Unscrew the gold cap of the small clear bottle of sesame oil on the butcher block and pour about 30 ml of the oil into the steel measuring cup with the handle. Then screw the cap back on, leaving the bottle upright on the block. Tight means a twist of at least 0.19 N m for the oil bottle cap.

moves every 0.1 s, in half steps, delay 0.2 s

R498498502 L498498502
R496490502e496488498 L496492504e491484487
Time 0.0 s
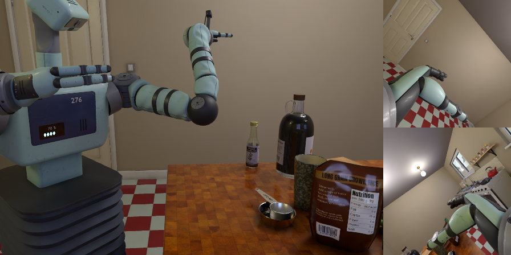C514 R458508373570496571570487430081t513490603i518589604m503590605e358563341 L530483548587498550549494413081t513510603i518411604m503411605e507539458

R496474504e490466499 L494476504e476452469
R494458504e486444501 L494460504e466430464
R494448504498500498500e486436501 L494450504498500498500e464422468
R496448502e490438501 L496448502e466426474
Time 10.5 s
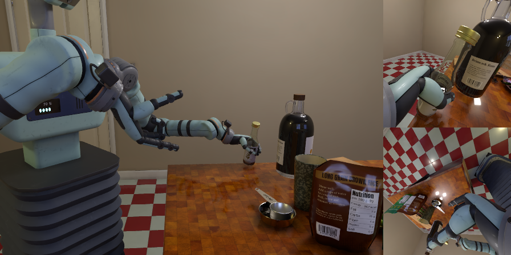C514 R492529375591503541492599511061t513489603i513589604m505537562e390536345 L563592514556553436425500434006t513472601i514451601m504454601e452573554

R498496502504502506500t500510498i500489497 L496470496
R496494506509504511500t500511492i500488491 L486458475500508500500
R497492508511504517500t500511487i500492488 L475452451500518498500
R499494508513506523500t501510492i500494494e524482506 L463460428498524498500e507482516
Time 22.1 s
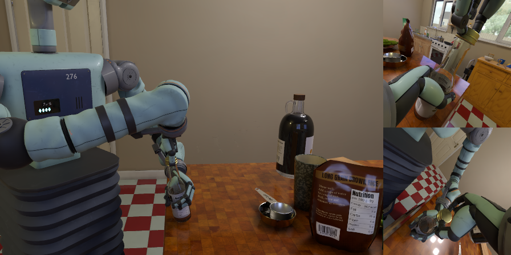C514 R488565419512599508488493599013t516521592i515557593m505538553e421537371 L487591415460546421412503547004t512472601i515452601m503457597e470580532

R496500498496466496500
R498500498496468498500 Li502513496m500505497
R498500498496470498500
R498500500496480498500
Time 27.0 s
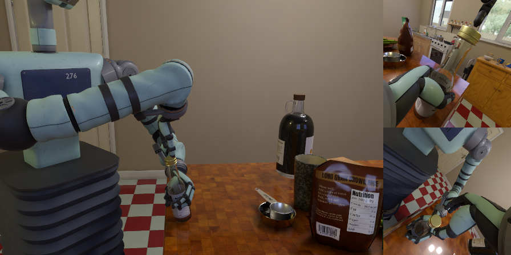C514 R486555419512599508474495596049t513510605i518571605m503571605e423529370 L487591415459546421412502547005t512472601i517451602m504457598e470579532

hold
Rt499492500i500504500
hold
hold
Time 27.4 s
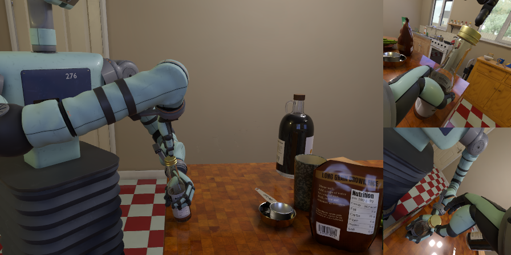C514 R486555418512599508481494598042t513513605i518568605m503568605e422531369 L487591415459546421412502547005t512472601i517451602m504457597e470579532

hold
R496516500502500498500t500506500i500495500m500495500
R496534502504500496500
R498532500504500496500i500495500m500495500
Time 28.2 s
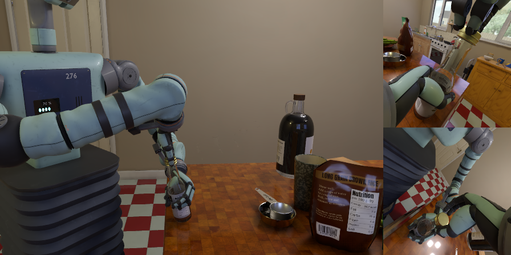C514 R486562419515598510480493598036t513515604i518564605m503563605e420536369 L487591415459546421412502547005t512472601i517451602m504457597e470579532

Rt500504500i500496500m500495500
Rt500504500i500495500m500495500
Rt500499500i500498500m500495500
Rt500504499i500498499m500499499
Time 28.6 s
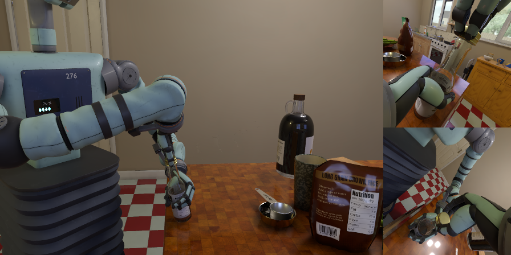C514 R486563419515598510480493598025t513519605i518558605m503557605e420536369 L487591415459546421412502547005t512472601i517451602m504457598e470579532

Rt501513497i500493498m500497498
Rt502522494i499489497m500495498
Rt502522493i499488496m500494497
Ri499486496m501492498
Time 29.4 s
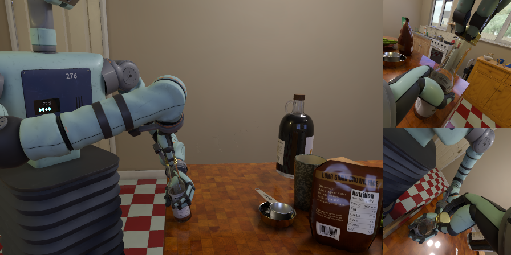C514 R486563419515598510480493598022t513522604i518556605m503555605e420536369 L487591415459545421412502547005t512472601i517451602m504457597e470579532

R498498500487418491500
R500496500485404491500 Lt505473489m501504497
R500496500483402491500
R500496500483402489500
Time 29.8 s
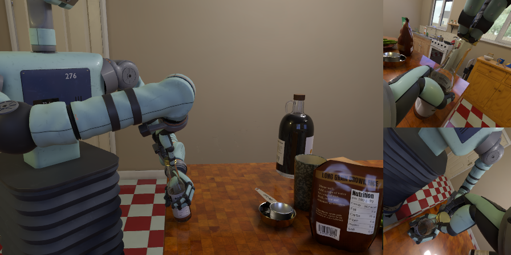C514 R486563419516598511452498588021t514521604i518556605m503555605e425528373 L487591415459546421412502547004t511472601i517451602m504457597e470579532

R498496500485402489500 Lt504473488m499505496
R498496498483402489500
R498496498483402489500
R498496500483402489500t499520494e506462536 Lm502502498
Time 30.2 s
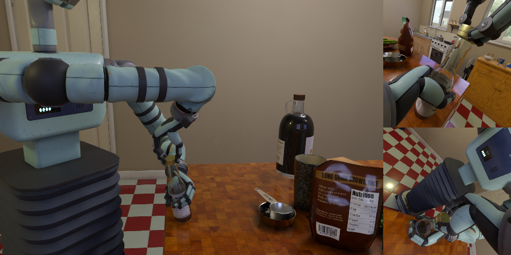C514 R486562419515598511406511531021t514521604i518556605m503555605e434511388 L487592415459546421412502547005t513472601i517452602m504458597e470579532

R498496502483402489500
R498496502483402489500
R498496500485402491500 Lt503473489m500505497
R498496498485402491500e489466483
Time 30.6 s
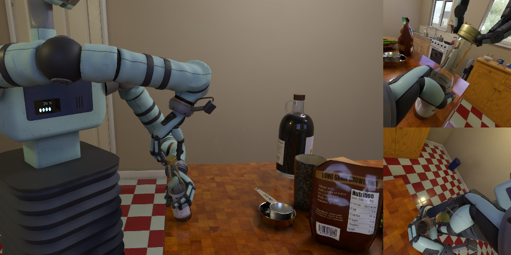C514 R487562419515598511411518458021t514522604i518556605m503555605e436501396 L487592415459545421412502547005t513472601i517452602m504457597e470579532

R496496500485404489500
R496496502485404489500
R498496502485404489500 Lm501503498
R498496502485404489500e477480453
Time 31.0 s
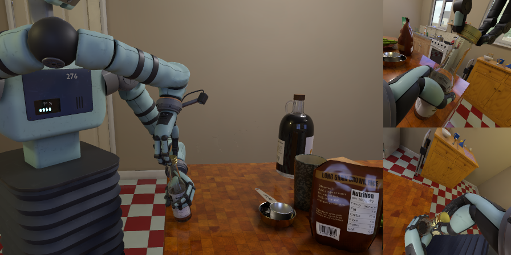C514 R487562419515598510466515407021t514522604i518556605m503555605e433493392 L487591415459545421412502547005t512472601i517452602m503457597e470579532

R496496502485404491500
R496496500485404491500 Lt504473488m500504497
R496496500485404491500
R496496500487404489500
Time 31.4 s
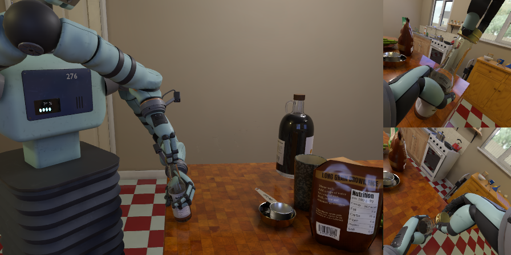C514 R487562419515598510538503408021t513522604i518556605m503555605e429488383 L487591415459545421412502547005t512472601i517452602m504457597e470579532

R496496500487404489500
R496496500487404491500
R496498500487410491500
R496494500494444494500
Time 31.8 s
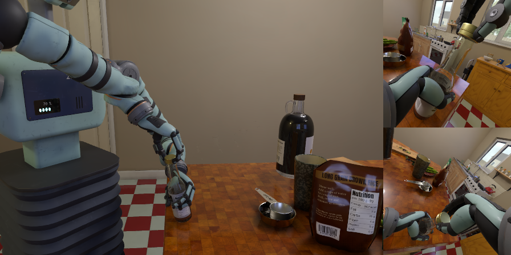C514 R486562419515598509590490458021t512522604i518556605m503556605e420487370 L487591415459545421412502547004t512472601i517452602m503457597e470579532

R496490500
R498492502500498500500
hold
hold
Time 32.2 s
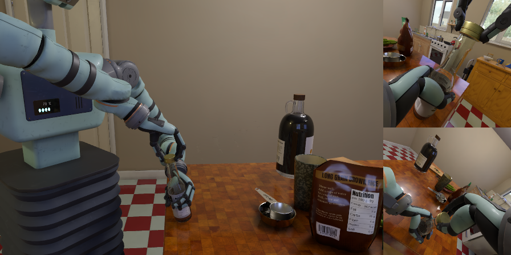C514 R486561419515598510599485501022t512521604i518556605m503556605e414487363 L487591414459545421412502547004t512472601i517452602m503457597e470579533

hold
R496486498
R494472498
R492456497
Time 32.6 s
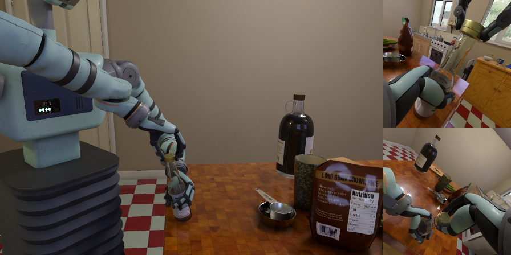C514 R486561419515598510599485501022t512521604i518556605m503556605e414487363 L487591415459545421412502547005t512472601i517452602m503457597e470579532

R490446495
R490442495
R490446495500502500500
R492466497502516502500 L498494502
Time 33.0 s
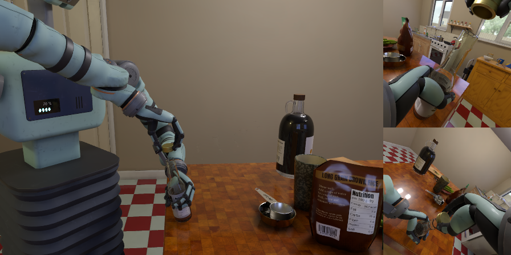C514 R485552418515598510599485501022t512521604i518556605m503556605e411481363 L487591414459545421412502547005t512472601i517452602m503457597e470579532

R496488500504530504500 L500486502
R500496502506536504500 L504468502502498502500
R500498502506538504500t503521493 L510454501504496504500
R498498500504538504500 L530456504509490511500
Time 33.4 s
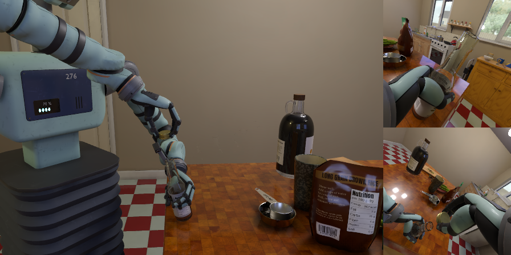C514 R483545418515598510598487486022t512521604i518556605m503556605e410475365 L487590415459546421412502547004t511471601i517452602m503457597e471579532

R496496500504536504500 L553462507513482521500
R496498500506536504500 L561470508518480525500
R498498498506538504500 L561478508520480525500e549472485
R498498498504538504500 L557484510520478525500e547472485
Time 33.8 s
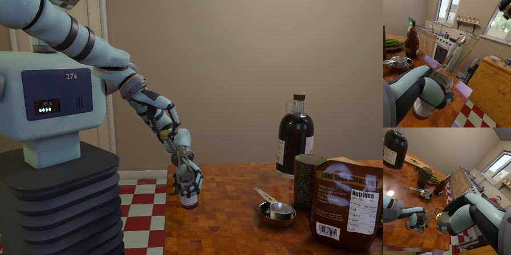C514 R484545418515598510592490461021t513522604i518556605m503555605e412473370 L494582416460547421409491540004t511471601i517452602m503457597e476576531

R496496500504536504500 L553486513518478525500
R496496502504536504500 L549490513518480525500
R496496500504536504500 L547494515520480525500
R496496498506536504500 L543498517519480523500
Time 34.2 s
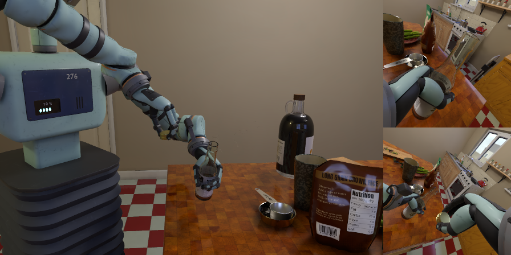C514 R484546417515598510577495436021t513522604i518556605m503555605e416472375 L508579418463550422408468523004t511471601i517452602m503457597e486571527

R496498500506538504500 L539502516519480523500
R498498500504538504500 L535506518520478525500
R498496500504536504500 L531508520520478525500
R496496500506536504500 L529512520518480525500
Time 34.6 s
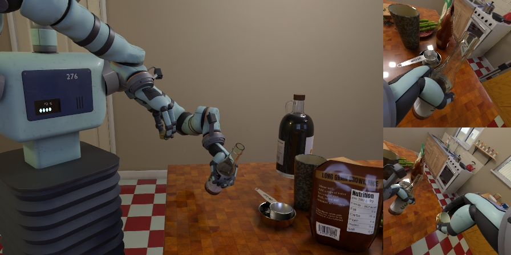C514 R484545418515598510556500417021t513522604i518556605m503555605e419471381 L518580421465554423414448503004t511471601i517452602m503457597e493564525

R496498500506536502500 L525518520518480525500
R496498498504536502500 L521520523520480525500
R496498498504534504500e515514515 L519522523520482525500
R496496500502522504500 L515522517520486527500
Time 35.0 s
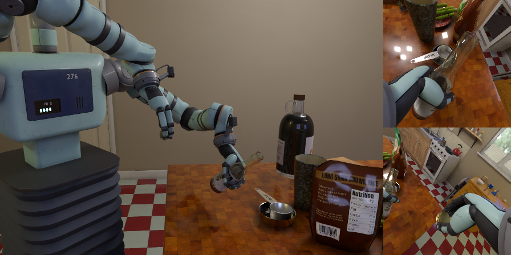C514 R484545418515598511531505405021t513522604i518556605m503555605e422472386 L525584426466557425428433482004t511471601i517452602m503457597e498559523

L511520509520490529500
L506516504518496529500
L504512500514498525500
L502506498509500517500
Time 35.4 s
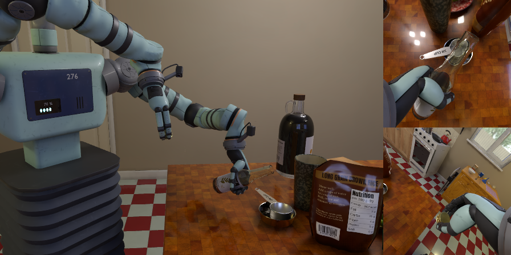C514 R484545418514598510514508401021t513522604i518556605m503555605e424473389 L529590430462560430446424465004t511471601i517452602m503457597e502555519

L498502498505500510500
L498498500502500504500
L498496500502500500500t507474489
hold
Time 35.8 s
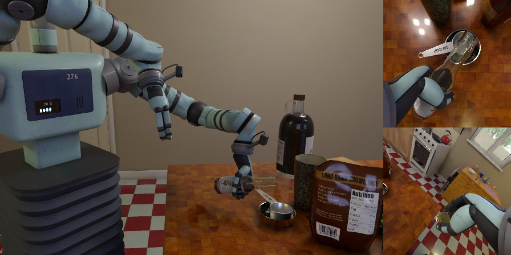C514 R484545417514598510515508401021t513522604i518556605m503555605e424473389 L530593429453558433458419459004t511471601i517452602m503457597e504553514

hold
hold
hold
L498498500502498504500
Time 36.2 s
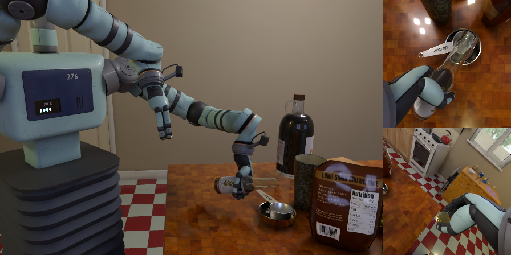C514 R484545418514598510515508401021t513522604i518556605m503555605e424473389 L530593429453558434458419458005t512472601i517452602m503457597e504553514

L500500500504496508500
L498504502505496512500
L496504502507498516500
L496500500507500516500
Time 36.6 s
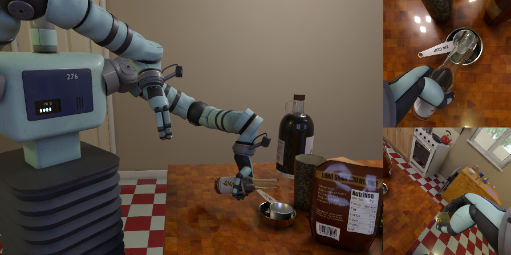C514 R484545417514598510515508401021t513522604i518556605m503555605e424473389 L530593429452558434462418456005t512472601i517452602m503457597e505552513

L496498500507500510500
L496496500504500504500
hold
hold
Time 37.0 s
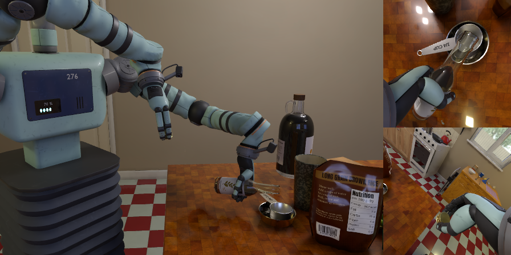C514 R484545417514598510515508401021t513522604i518556605m503555605e424473389 L530594430447556436470417452005t513472601i517452602m503457597e506551510

hold
hold
L496496502
hold
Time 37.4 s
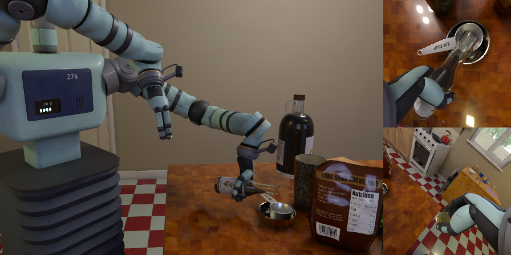C514 R484545418514598510515508401021t513522604i518556605m503555605e424473389 L530594430446556437471417452005t513472601i517452602m503457597e506551510

hold
Rt503520494i499486495 L498496500500500500500
Lt504474489
hold
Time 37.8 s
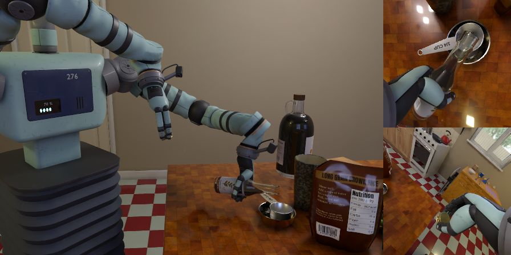C514 R484545417514598510515508401021t513522604i518556605m503555605e424473389 L530595430447556437471417452005t513472601i517452602m503457597e506551510

hold
L496494500502500504500
L496494500504500506500
L496494500502500504500
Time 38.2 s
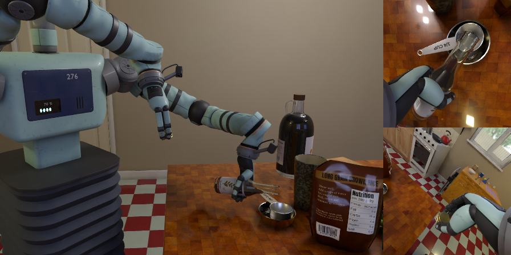C514 R484545417514598510515508401021t514521604i517555605m503555605e424473389 L530595430446555437471417452004t512472601i517452602m503457597e506551509

hold
Rt500521493m500494498
hold
hold
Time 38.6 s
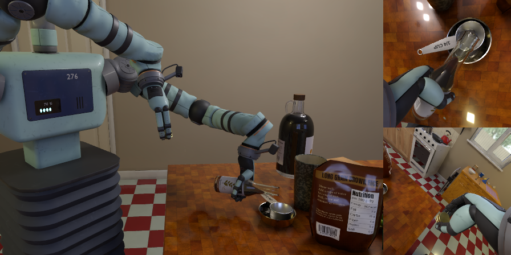C514 R484545417514598510515508401021t514521604i517555605m503555605e424473389 L530594430445555437474417451004t512472601i517452602m503457597e506551509

L496496500502500502500
L496494500504500506500
hold
hold
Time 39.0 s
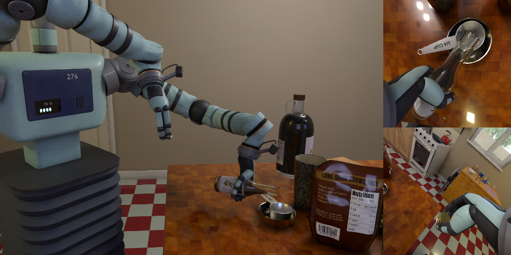C514 R484545418514598510515508401021t513521604i517555605m503555605e424473389 L529594430444554437474417451004t512472601i517452602m503457597e507550509

hold
hold
L498492500502500504500
L498490500504500506500
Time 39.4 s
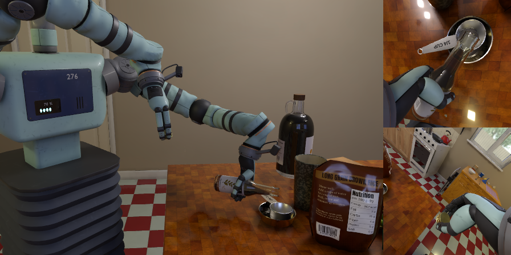C514 R484545417514598510515508401021t513521604i517555605m503555605e424473389 L529594430443554438476417450004t512472601i517452602m503457597e507550508

L496490500502500504500
hold
hold
hold
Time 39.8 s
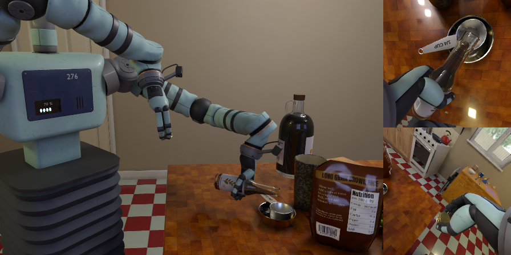C514 R484545417514598510515508401021t513521604i517555605m503555605e424473389 L529593430441553439479417448004t512472601i517452602m503457597e508549507

hold
L498492500502500504500
L498490500504500506500
hold
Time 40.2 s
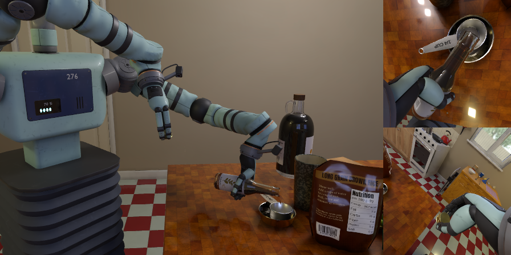C514 R484545418514598510515508401021t513521604i517555605m503555605e424473389 L529593430441553439479417449004t512472601i517452602m503457597e508549507

hold
L496494500500500500500
hold
hold
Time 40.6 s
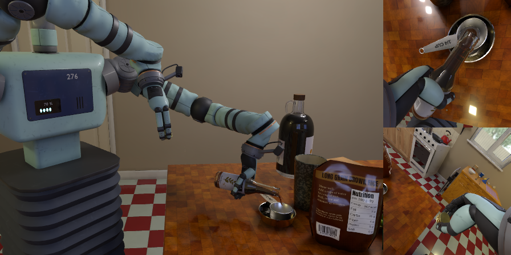C514 R484545417514598510515508401021t513521604i517555605m503555605e424473389 L529592430440552440481417447004t512472601i517452602m503457597e508548506

hold
L498494500502500502500
hold
hold
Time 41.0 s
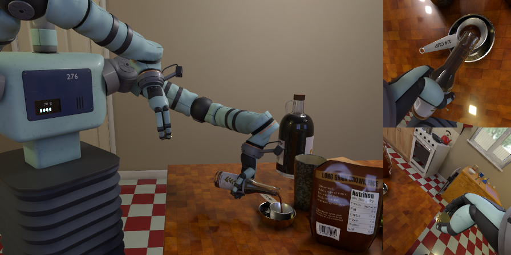C514 R484545418514598510515508401021t513521604i517555605m503555605e424473389 L529592430440552440482417447004t512472601i517452602m503457597e508547505

hold
Rt500521494i500486495m501493498
hold
L496494500
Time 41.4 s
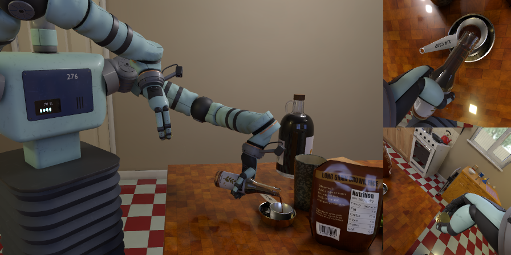C514 R484545417514598510515508401021t513521604i517555605m503555605e424473389 L529592430439552440482417447004t512472601i517452602m503457597e508547505

hold
hold
hold
Rt504521493m500492497 L498494500500500502500
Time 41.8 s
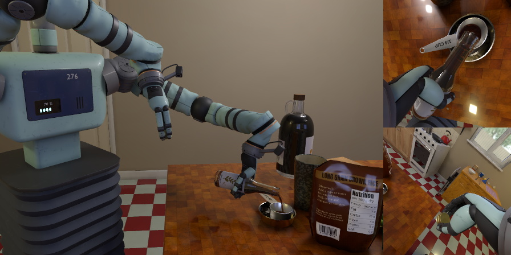C514 R484545417514598510515508401021t511521604i518555605m503555606e424473389 L529592430439552440482417447004t512472601i517452602m503457597e508547505

hold
hold
hold
hold
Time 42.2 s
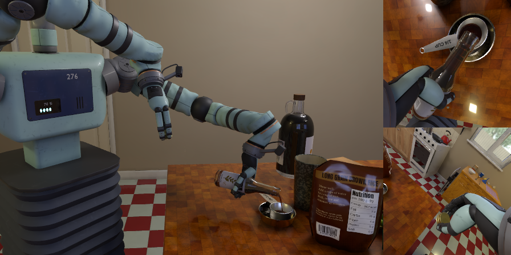C514 R484545417514598510515508401021t512521604i518555605m503555605e424473389 L529592430439551440483417447004t512472601i517452602m503457597e508547505

L496494500502500500500
hold
hold
hold
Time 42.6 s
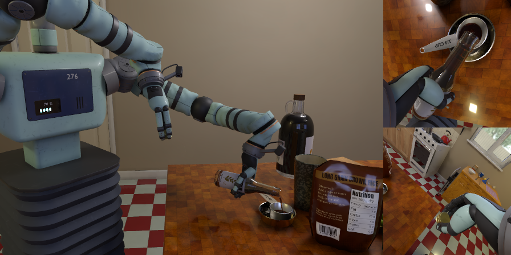C514 R484545417514598510515508401021t512521604i518555605m503555605e424473389 L529592430438551440483417446004t512472601i517452602m503457597e509547505

L498494500500500502500
L498492500
L496492500502500500500
L496494500502500500500
